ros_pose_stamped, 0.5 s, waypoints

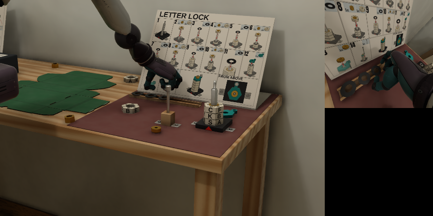R 571 -303 37, 26 16 -95, 51 -86 0, 28, tips 16 17 107, 16 77 108, 6 44 74, -10 40 66, -22 39 60. Base. Camera -751 -866 465, 87 37 -32, 39 -92 1
pose: {position: {x: 0.5711, y: -0.3030, z: 0.0366}, orientation: {x: -0.953, y: -0.261, z: -0.150, w: 0.043}}
gripper: {position: 0.0280}
thumb: {thumb_x: 0.0164, thumb_y: 0.0171, thumb_z: 0.1067}
index: {index_x: 0.0163, index_y: 0.0767, index_z: 0.1078}
middle: {middle_x: 0.0063, middle_y: 0.0436, middle_z: 0.0739}
ring: {ring_x: -0.0100, ring_y: 0.0403, ring_z: 0.0658}
little: {little_x: -0.0216, little_y: 0.0391, little_z: 0.0596}
base: {forward: 0.0000, left: 0.0000, turn_left: 0.000}

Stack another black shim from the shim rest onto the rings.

pose: {position: {x: 0.5790, y: -0.3075, z: 0.0153}, orientation: {x: -0.951, y: -0.265, z: -0.151, w: 0.040}}
gripper: {position: 0.0281}
index: {index_x: 0.0162, index_y: 0.0770, index_z: 0.1079}
middle: {middle_x: 0.0063, middle_y: 0.0436, middle_z: 0.0740}
ring: {ring_x: -0.0104, ring_y: 0.0405, ring_z: 0.0652}
little: {little_x: -0.0214, little_y: 0.0392, little_z: 0.0597}
base: {forward: 0.0001, left: 0.0002, turn_left: 0.000}
